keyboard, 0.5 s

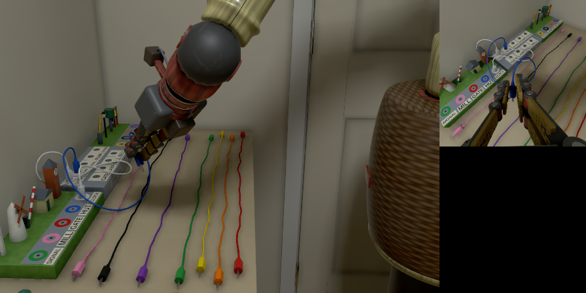R -149 284 725, -48 68 55, 75 0 66, 13. Base. Camera 433, 0 36 93, 100 1 0

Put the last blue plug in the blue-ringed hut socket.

> a51 r7 s11 i12 q21 j16 x12
